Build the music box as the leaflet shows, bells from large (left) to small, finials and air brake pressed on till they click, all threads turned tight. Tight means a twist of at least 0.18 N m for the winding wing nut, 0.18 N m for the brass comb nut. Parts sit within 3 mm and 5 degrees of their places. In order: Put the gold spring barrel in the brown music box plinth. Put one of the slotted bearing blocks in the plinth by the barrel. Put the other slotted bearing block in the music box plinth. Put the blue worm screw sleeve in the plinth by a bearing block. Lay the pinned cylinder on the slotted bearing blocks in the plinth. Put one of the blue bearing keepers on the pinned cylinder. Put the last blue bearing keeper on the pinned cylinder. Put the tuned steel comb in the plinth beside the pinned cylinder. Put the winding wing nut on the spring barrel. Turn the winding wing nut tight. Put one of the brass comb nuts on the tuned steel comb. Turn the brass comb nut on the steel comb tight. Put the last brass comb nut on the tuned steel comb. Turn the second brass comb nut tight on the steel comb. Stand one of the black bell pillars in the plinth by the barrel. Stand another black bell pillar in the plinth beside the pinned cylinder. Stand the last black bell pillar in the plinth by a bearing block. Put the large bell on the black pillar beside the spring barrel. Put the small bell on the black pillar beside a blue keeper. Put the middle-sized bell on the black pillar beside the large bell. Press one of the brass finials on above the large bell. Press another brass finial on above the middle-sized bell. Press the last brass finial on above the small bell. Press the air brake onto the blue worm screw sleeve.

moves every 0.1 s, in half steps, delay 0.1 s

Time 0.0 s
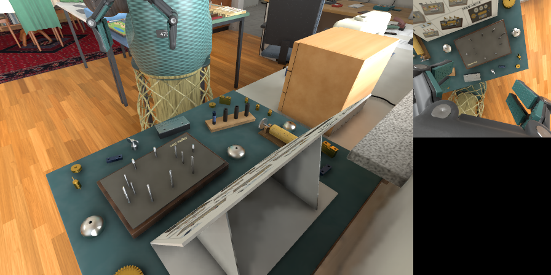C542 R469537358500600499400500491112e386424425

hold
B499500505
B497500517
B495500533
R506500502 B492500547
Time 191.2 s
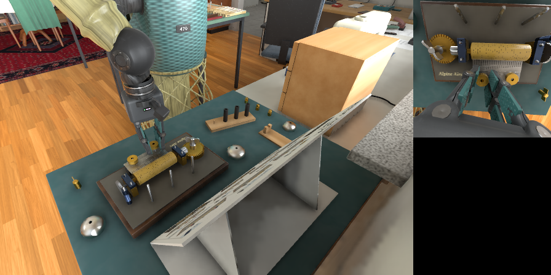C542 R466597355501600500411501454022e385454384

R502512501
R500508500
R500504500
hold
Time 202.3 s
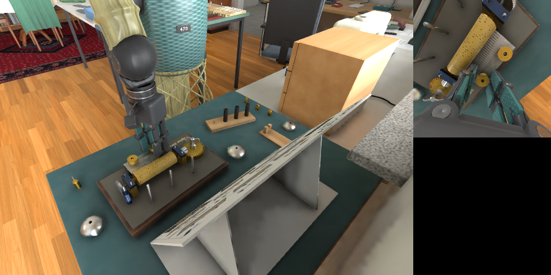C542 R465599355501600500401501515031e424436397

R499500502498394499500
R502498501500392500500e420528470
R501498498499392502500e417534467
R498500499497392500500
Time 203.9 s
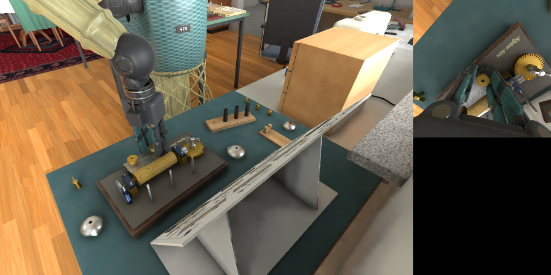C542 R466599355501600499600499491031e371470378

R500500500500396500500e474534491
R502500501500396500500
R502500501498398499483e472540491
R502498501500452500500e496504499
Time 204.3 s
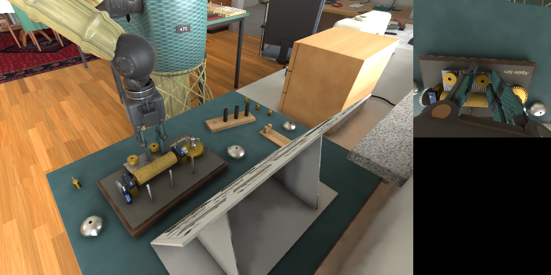C542 R466599355501600500576499565029e366477376

R499500502500536500500
R500498500500590500500
R500498500500604500500
R500498500500606500500
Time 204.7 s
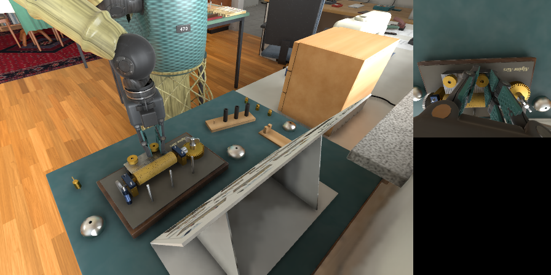C542 R466600355502600500598499521022e371470378

R500498500502606501500e530464510
R500498500502606501500
R500498500500604500500e535462514
R500498500500604500500
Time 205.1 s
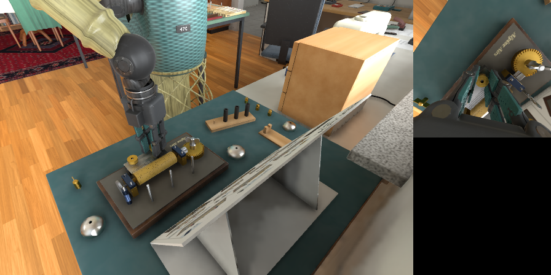C542 R466600355502600499577498436022e378462381

R500498500500606500500
R500498500500608500500e551456519
R500498500502610501500
R500498500502610501500
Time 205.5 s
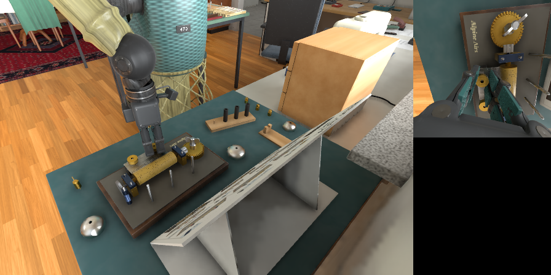C542 R466600355502600499515499401022e390452385

R500498500502608501500e569454525
R500498500502608501500
R500498500502610501500
R500498500502608501500e577464531
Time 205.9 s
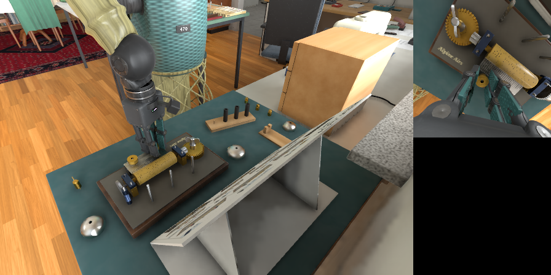C542 R466600355502600499429501430022e407442391

R502498501502608501500
R500498503502610501500
R502498501502610501500e572478527
R502498501502608501500
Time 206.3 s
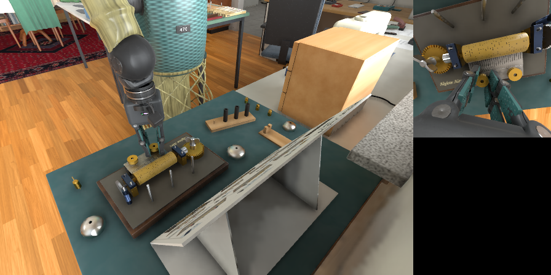C542 R466600355501600499400501496022e423437397

R500498503503608500500
R502496501503608500500
R502496501502608501500
R502496501502608501500e564494525
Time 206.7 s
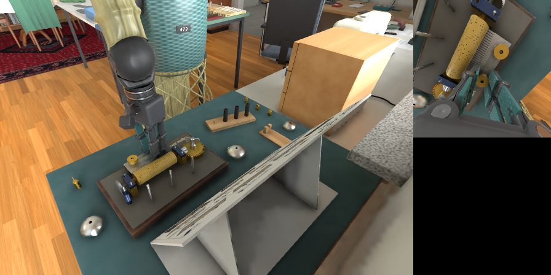C542 R465600355501600499438501578022e438434403

R503496502502608501500
R503496502503608500500
R503496502503608500500
R503496502503608500500
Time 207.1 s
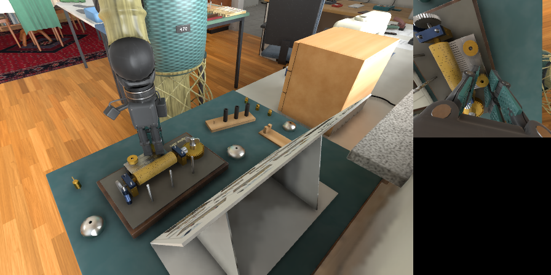C542 R465600355502600499516501599022e452434408

R503496502504608501500e567508528
R503496502504594501500
R503496502503554500500
hold
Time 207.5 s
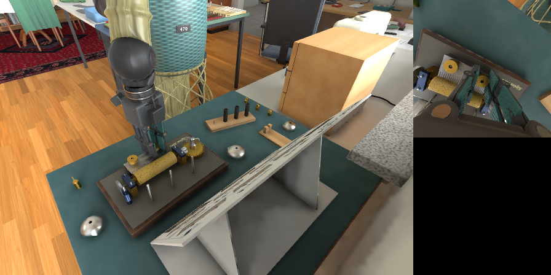C542 R465600355501600499565500576022e463436413

hold
R500500500500500500500
hold
hold
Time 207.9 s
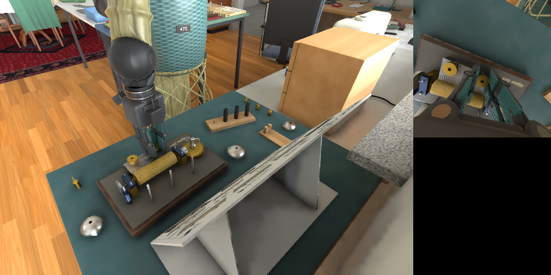C542 R465600355501600499567500574022e464436413

R502500501
hold
R500500500500500500500
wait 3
R502498501500450500510
R503496502500402500509
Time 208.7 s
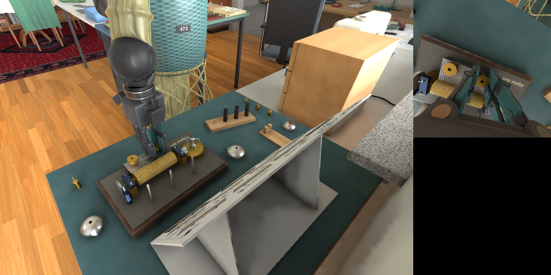C542 R465600355501600499555500583023e461436412

R502496501500388500500
R500498500500390500500e432494471
R502500501500392500500
R499500502498392499500
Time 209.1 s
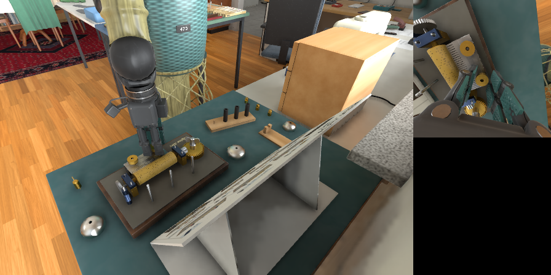C542 R466599355501600500464500593031e447434406

R499498502498392499500
R500498500497392500500e435504473
R500500500499392502500
R500500500500392500500
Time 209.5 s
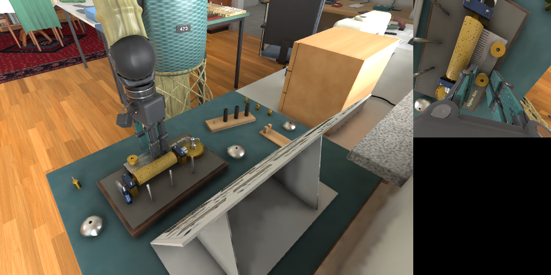C542 R466599355501600500407501536031e433434401

R500500500500392500500
R500500500498392499500
R502500501498392499500e422522471
R500500500497392500500
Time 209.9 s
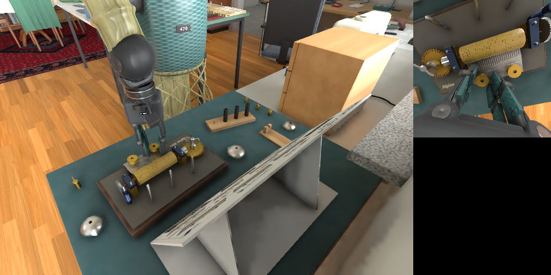C542 R466599355502600499407501464031e417438395

R498500499499392502500e420530470
R500498500500392500500
R500500500500392500500
R499500502500392500500e424544471
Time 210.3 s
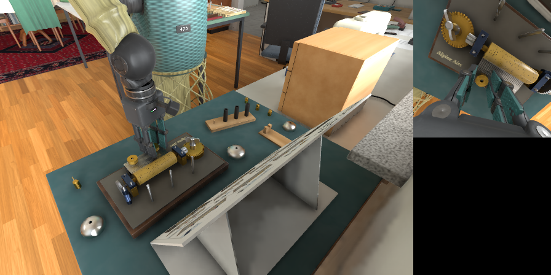C542 R465599355501600500464500407031e400446388

R502500501498392499500
R502500501498392499500e432548477
R502500501499392502500
R500500500499392502500e444548481
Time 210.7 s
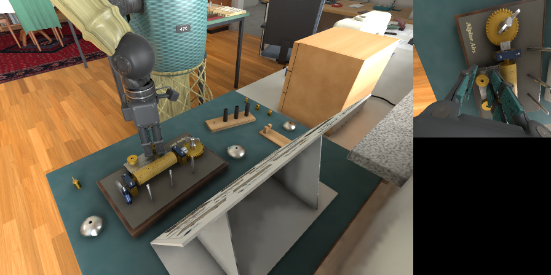C542 R466599355501600499545499411031e385456383

R502500501500394500500
R499500502500396500500
R500500500498396499500e460538487
R502498501498396499500
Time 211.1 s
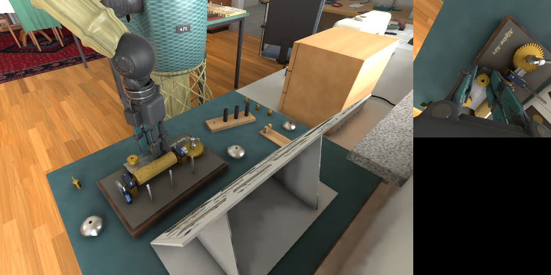C542 R466599355501600499596499471031e375465380

R502500501500396500500e468536489
R502500501500396500500
R500500500500396500500e473532492
R499500502500396500483e472538491
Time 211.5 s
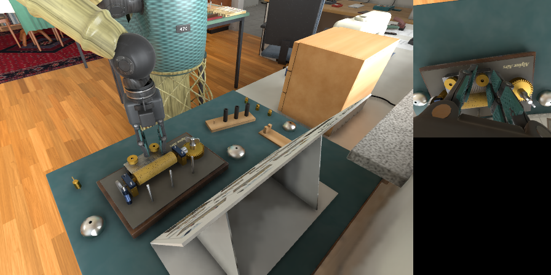C542 R466599355501600500588499548031e369472378

R502500501500450500500e478532493
R502500501500538500500e496506499
R500500500500590500500
R500500500500604500500e518474506
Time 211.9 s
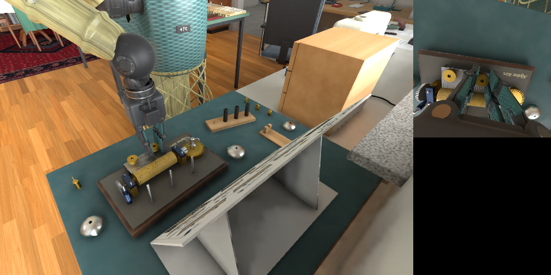C542 R466599355502600500592499540022e367474377

R500500500500606500500
R500500500500606500500e524468508
R500500500502604501500
R500500500502604501500e528468509
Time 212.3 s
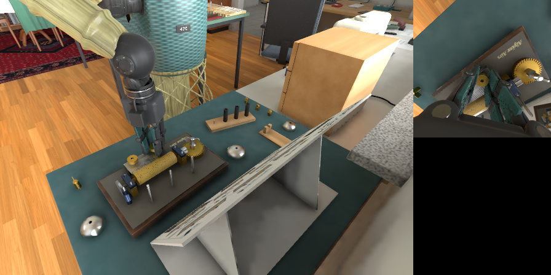C542 R466599355502600500592498462022e373468379

R500500500500604500500
R500500500500604500500
R500500500502604501500e540460513
R500500500502606501500
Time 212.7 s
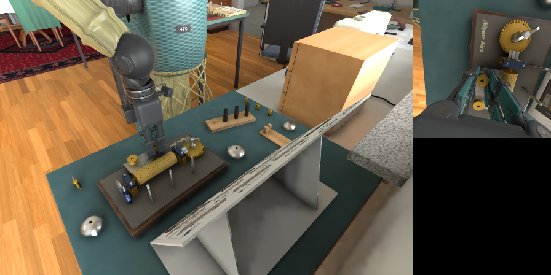C542 R466599355502600499537499407022e381459382

R500500500502608501500e551458516
R500500500502608501500
R500500500503608500500
R500500500503610500500e569456525
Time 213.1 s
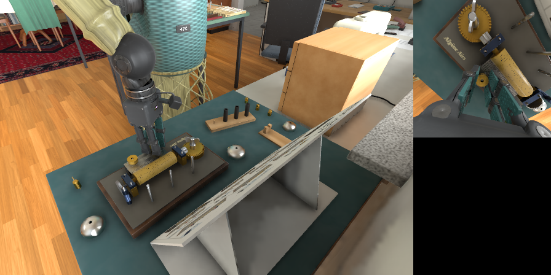C542 R466599355502600499457500410022e393449386

R500500500502610501500e574458525
R500500500502610501500
R502500501502610501500e581464529
R502500501502608501500
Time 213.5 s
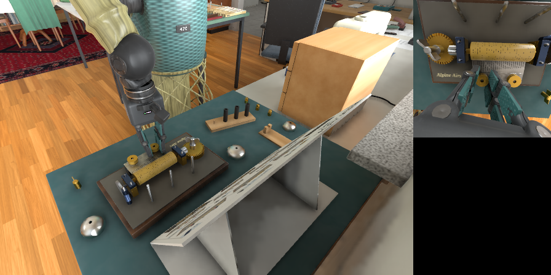C542 R466599355502600499401502483022e410441392

R502500501502610501500
R502500501502608501500e577478528
R502500501502608501500
R500500503502608501500
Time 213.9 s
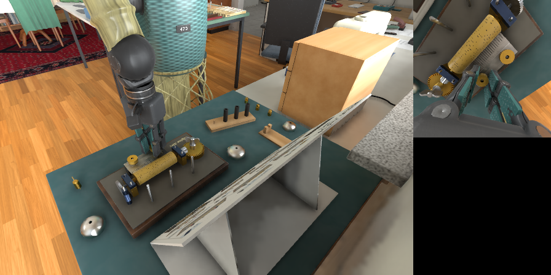C542 R465599355502600499422502562022e427436398

R502500501502608501500
R502500501503608502500e562494524
R502500501504608501500
R502500501503608500500
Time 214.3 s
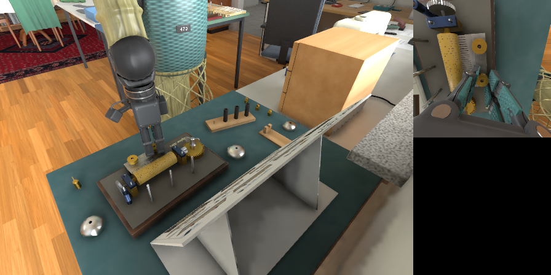C542 R465599355501600499483501599022e440434404

R503500502502608501500
R503500502502608501500
R503498502503598500500e554504521
R503498502503558500500
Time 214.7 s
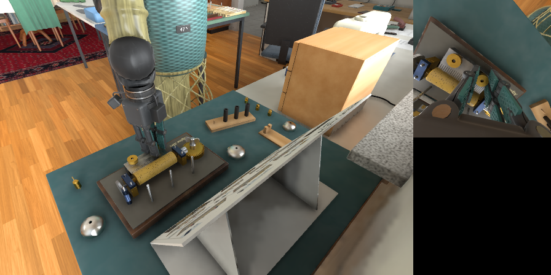C542 R465599355501600499564500577022e455434409

hold
hold
R502500501500500500500
hold
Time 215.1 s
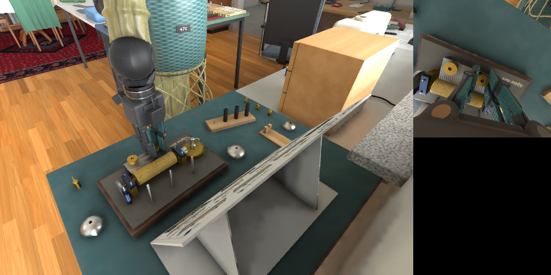C542 R465599355501600499567500575022e456434410

hold
hold
R500500500500500500500
hold
hold
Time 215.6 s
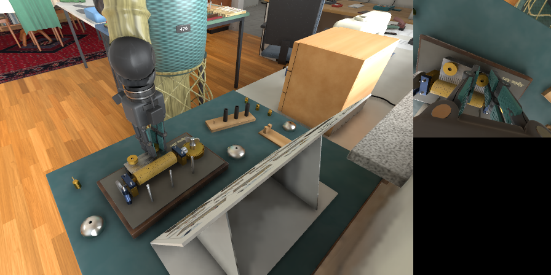C542 R465599355501600499567500574022e456435410

hold
R502500501500448500510
R503498502500402500509
R502498501500390500500
R500500500500390500500e433498472
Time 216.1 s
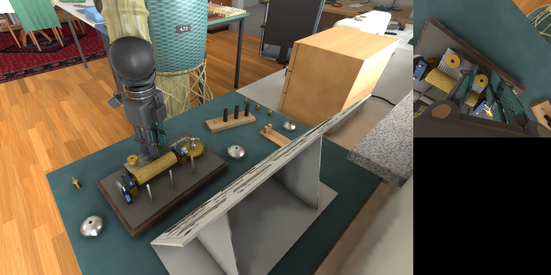C542 R465599355501600500526500597031e448434406

R502500501498392499500
R500500500498392499500
R498498499497392500500e434506475
R500498500499392502500
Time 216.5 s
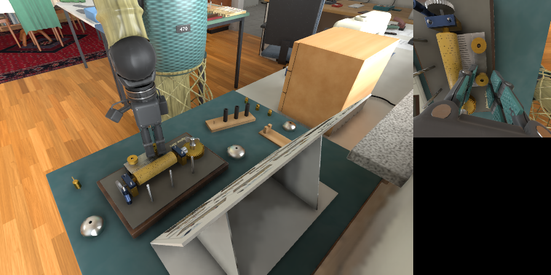C542 R466599355501600499437501578031e433435401

R499500502500392500500
R500500500500392500500
R500500500500392500500e423522469
R502500501498392499500
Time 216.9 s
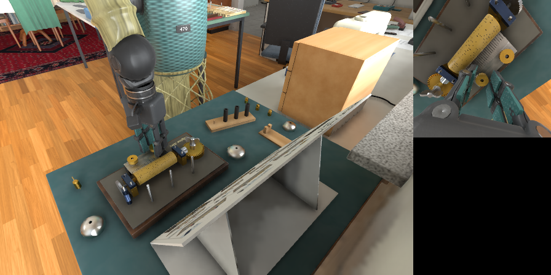C542 R466599355501600500400501504031e417438394

R500500500498394499500e420530470
R500500500499392502500
R500500500499392502500e418542469
R500500500500392500500
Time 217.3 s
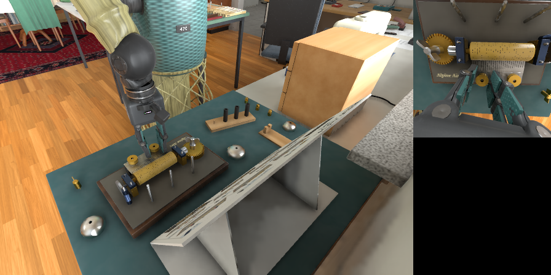C542 R466599355501600499423500436031e400446388

R500500500500392500500
R500500500498392499500e434546478
R502500501498392499500
R500500503500392500500e444548481
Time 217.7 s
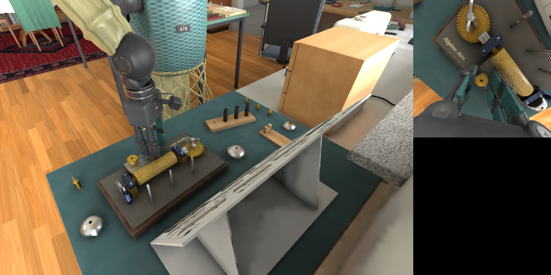C542 R466599355501600499505499400031e385456383

R502500501500394500500
R500500500500396500500e456542485
R502498501498396499500
R502498501498396499500e466536489
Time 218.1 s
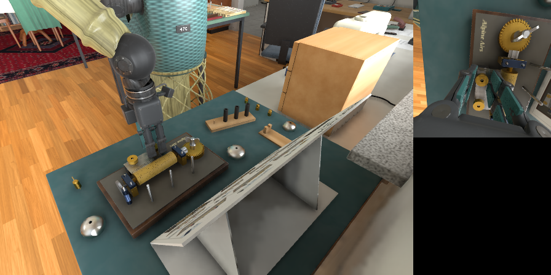C542 R466599355501600500569499428031e375465380

R499500502499396502500
R500502500499398502500e472534491
R503500500500396500500
R500500500500396500483
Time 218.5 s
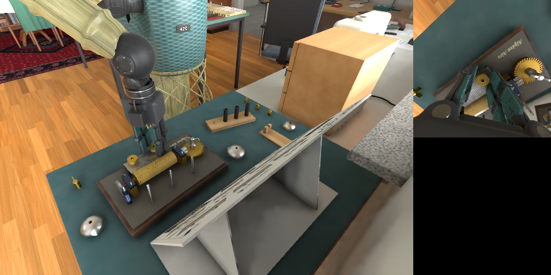C542 R466599355501600500600499509031e369473378

R500498500498396499500e479528494
R500500503500396500500e467546490
R500500500500420500500
R500500500500464500500
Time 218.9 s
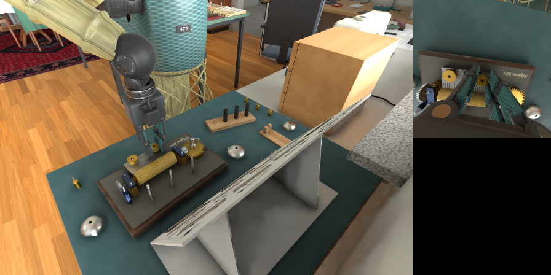C542 R466599355501600500572499569022e364479376

R500500500500492500491
hold
hold
R500500500500544500500e525462506
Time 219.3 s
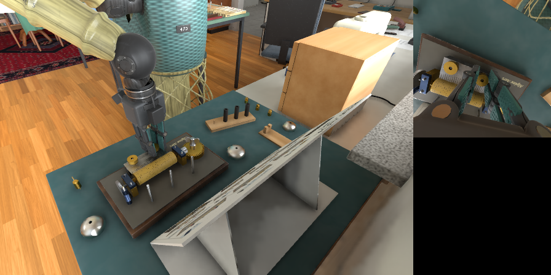C542 R466599355501600500565499576022e364480376

R500500500500588500500
R500500500500606500500
R500500500500606500500
R500500500500604500500e526468509
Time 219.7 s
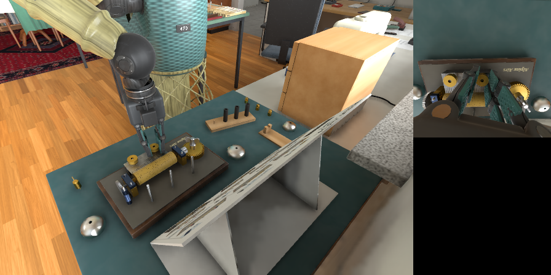C542 R466599355502600499597499523022e371469378

R500500500502604501500
R500500500503604500500
R500500500500604500500e534464511
R500500500500606500500
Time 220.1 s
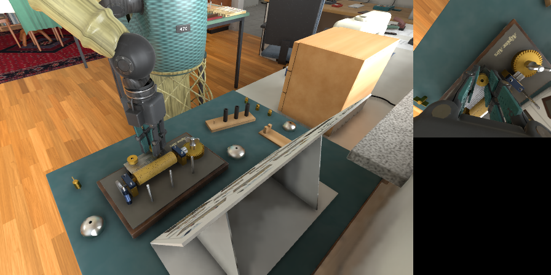C542 R466599355502600500584498446022e378462380

R500500500502608501500
R500500500502610501500e554454518
R502500501502608501500
R500500500502608501500e564454521
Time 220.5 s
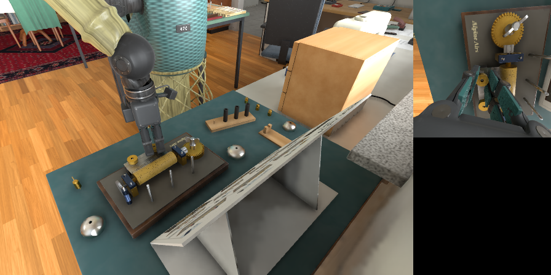C542 R466599355502600499517499401022e389452384

R500500500502610501500
R502500501502610501500e574458525
R502500501502610501500
R502500501502608501500
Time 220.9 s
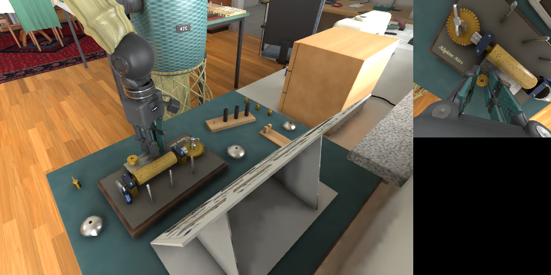C542 R466599355502600499438500421022e405443390

R502500501502608501500
R502500501502608501500e574474528
R502500501503608500500
R502500501503588500500
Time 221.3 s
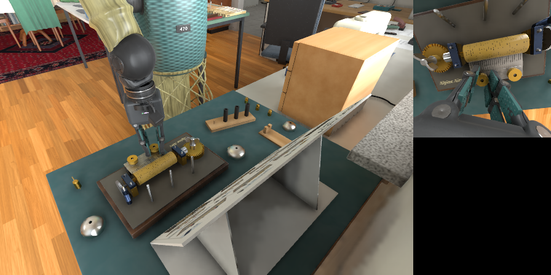C542 R466599355501600499400501493022e422437396

R502500501502560501500
R502500501502542501500
R502500501502536501500
R502500501500534500500
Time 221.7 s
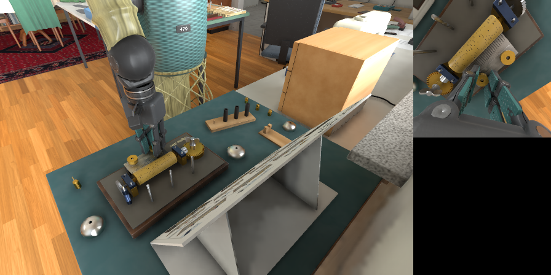C542 R465599355501600499409502541022e429435399

R502500501500534500500
R502500501502554501500
R502500501502584501500e548494519
R503500502502602501500
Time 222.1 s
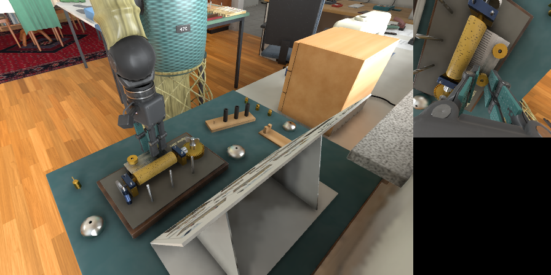C542 R465599355501600499436502577022e437434402

R503500502503608500500
R503500502503590500500
R502500501500490500500
hold
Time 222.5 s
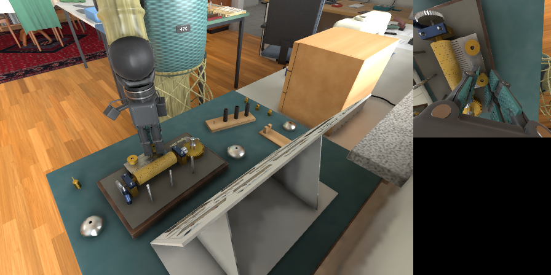C542 R465599355501600499485501599022e445434405

hold
hold
hold
R502500501500506500500
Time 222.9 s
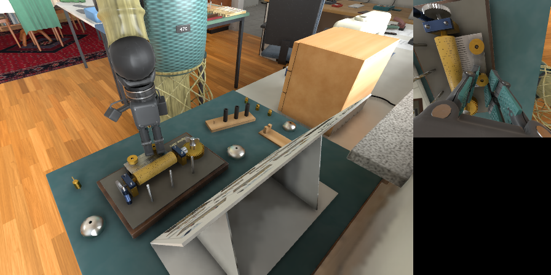C542 R465599355501600499469501595022e444434405

R502500501500516500500
R502500501500522500500
R502500501500524500500
R502500501500524500500
